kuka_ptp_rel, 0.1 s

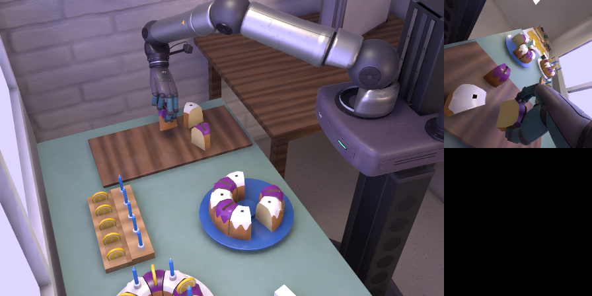R joints 37 78 -31 46 -124 -95 11, 498 -361 98, 21 3 -98, -17 99 0, 54, tips 15 10 125, 24 79 125, 6 78 125, -10 41 60, -22 40 54. Torso joints 818. Base. Camera 658 795 945, -21 -73 -65, -96 29 0

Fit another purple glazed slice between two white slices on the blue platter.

PTP_REL {A1 -2.62, A2 -3.11, A3 -0.28, A4 6.40, A5 0.09, A6 2.04, A7 -1.58}
GRIP(39.3)
